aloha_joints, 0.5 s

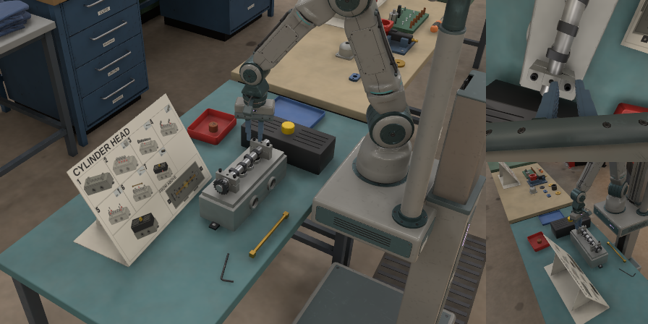R joints -29 16 -15 128 7 37 74, 433 106 157, 0 0 -100, 91 41 0, 22. Torso joints 553. Camera -289 1296 1144, 43 -66 -61, -84 -54 0
[-0.506, 0.275, -0.270, 2.234, 0.124, 0.637, 1.297, 0.20, 0.553]

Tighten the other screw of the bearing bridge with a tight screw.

[-0.276, 0.263, -0.014, 2.230, 0.013, 0.642, 0.224, 0.20, 0.553]
